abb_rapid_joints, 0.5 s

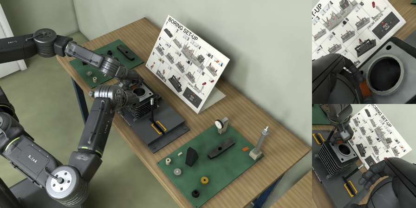R joints 103 81 -88 121 86 -67 22, 468 -301 259, 0 0 -100, 94 35 0, 33, tips 13 16 104, 20 62 105, 5 63 105, -8 34 56, -18 33 50. L joints 85 -6 -94 59 52 -70 72, 622 -117 124, 2 0 -100, -100 3 -2, 16, tips 14 -19 90, 14 -58 92, 5 -38 54, -8 -35 48, -18 -34 44. Torso joints 705. Base. Camera 99 -957 1162, 40 52 -76, 79 -61 0
T_ROB_R: MoveAbsJ [103.1,81.0,-88.4,120.7,86.2,-66.8,21.8], vmax, fine, tool0;
T_ROB_R: g_MoveTo 33.5;
T_ROB_R: Set_thumb [12.9,16.5,104.1];
T_ROB_R: Set_index [19.6,62.2,105.3];
T_ROB_R: Set_middle [5.4,62.8,105.5];
T_ROB_R: Set_ring [-8.3,33.7,56.0];
T_ROB_R: Set_little [-18.2,32.9,50.4];
T_ROB_L: MoveAbsJ [85.4,-5.8,-94.5,59.2,51.8,-69.5,72.3], vmax, fine, tool0;
T_ROB_L: g_MoveTo 15.9;
T_ROB_L: Set_thumb [13.7,-19.2,90.5];
T_ROB_L: Set_index [14.2,-57.9,91.5];
T_ROB_L: Set_middle [5.2,-37.6,53.9];
T_ROB_L: Set_ring [-8.0,-35.2,48.4];
T_ROB_L: Set_little [-18.1,-34.3,44.1];
Set_torso [704.8];
Set_base [0.0,0.0,0.0];

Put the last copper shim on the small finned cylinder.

T_ROB_R: MoveAbsJ [103.1,81.0,-88.3,120.8,86.2,-66.8,21.8], vmax, fine, tool0;
T_ROB_R: g_MoveTo 33.6;
T_ROB_R: Set_thumb [12.7,16.9,104.4];
T_ROB_R: Set_index [19.6,62.3,105.2];
T_ROB_R: Set_middle [5.4,63.2,105.2];
T_ROB_R: Set_ring [-8.3,33.7,56.1];
T_ROB_R: Set_little [-18.1,32.9,50.5];
T_ROB_L: MoveAbsJ [88.3,-5.4,-92.1,60.3,53.8,-72.4,70.7], vmax, fine, tool0;
T_ROB_L: g_MoveTo 21.2;
T_ROB_L: Set_thumb [12.7,-16.2,90.5];
T_ROB_L: Set_index [13.2,-62.9,91.5];
T_ROB_L: Set_middle [5.2,-36.4,60.2];
T_ROB_L: Set_ring [-8.0,-34.2,51.6];
T_ROB_L: Set_little [-17.1,-32.3,47.2];
Set_base [-0.1,0.1,0.0];
